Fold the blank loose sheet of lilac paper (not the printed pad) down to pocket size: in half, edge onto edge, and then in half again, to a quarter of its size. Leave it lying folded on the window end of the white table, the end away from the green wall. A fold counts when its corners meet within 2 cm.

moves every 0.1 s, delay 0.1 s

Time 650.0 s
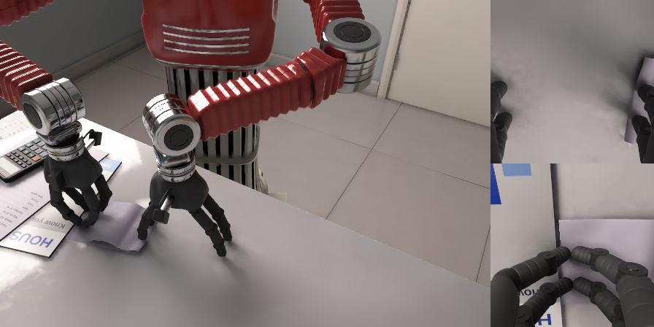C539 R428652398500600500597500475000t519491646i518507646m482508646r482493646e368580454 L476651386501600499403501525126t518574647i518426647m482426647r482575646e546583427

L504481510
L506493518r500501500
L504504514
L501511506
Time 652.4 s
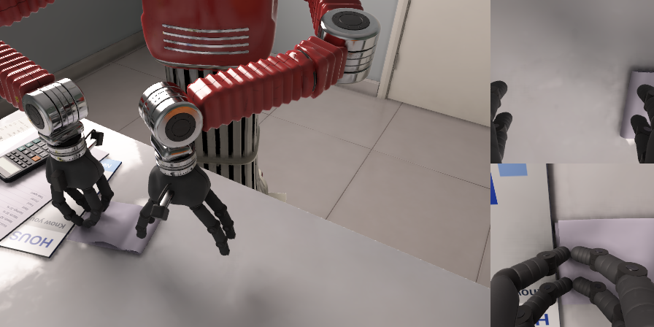C539 R430652398500600500597500475000t519490646i518507646m482508646r482492646e370580453 L479641379501600499403502525126t518574647i518426647m482426647r482574647e545578426

R509487499 L518479493500500501500
R505476501 L513484495
R501469507t500498501i500505501m500504501r500496501e495484501 L507491498
R497470515t500496501i500507501m500506501r500494501e488482506
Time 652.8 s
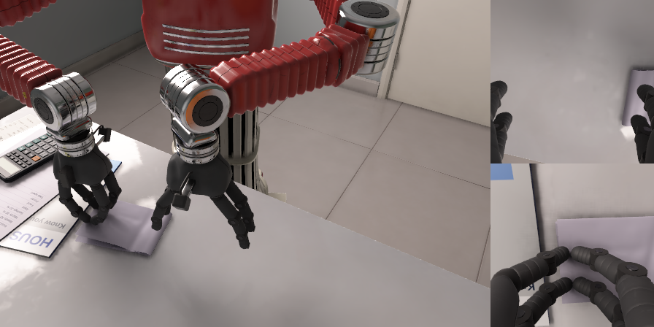C539 R433647397500600500597500475001t519490646i518507646m482508646r482492646e372578451 L486633376500600500403500525126t518574647i518426647m482426647r482574647e551574426

R493470524e481485512
R491473529m500503500r500497500e480488514
R494482520
R498493509
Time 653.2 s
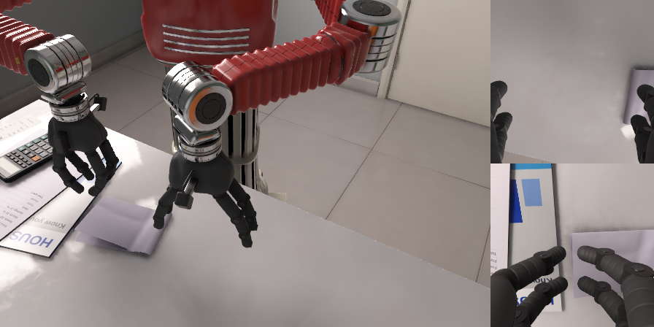C539 R431635406500600499597500475011t519486647i518514647m482513647r482487647e365572455 L487633375500600500403500525126t518574647i518426647m482426647r482574647e551573427

R500499501
hold
hold
hold
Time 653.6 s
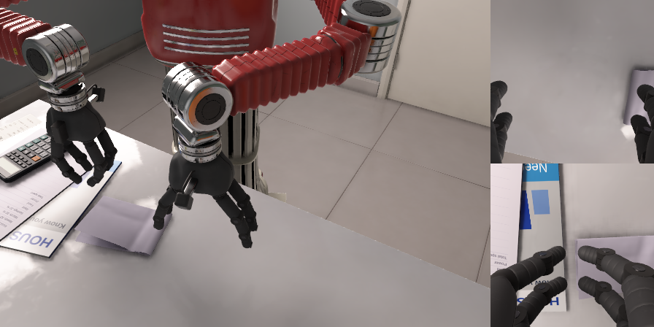C539 R430634408500600500597500475011t519486647i518514647m482514647r482486647e364571456 L487633375500600500403500525126t518574647i518426647m482426647r482574647e551573426

R506504502502500500500t500497500i500503500m500503500r500497500
R512510504505499499500t500494500i500506500m500506500r500494500
R516513505507499498500t500491500i500509500m500509500r500491500
R516513505506499498500
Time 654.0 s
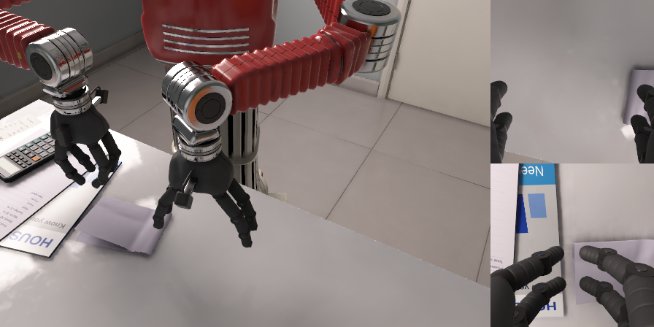C539 R433636409501600503597500476017t519483647i518516647m482516647r482484647e366572455 L487633375500600500403500525126t518574647i518426647m482426647r482574647e551573426

R515512505506499499500 L500498501
R514512505506499499500r500498500
R509514503
R503516502
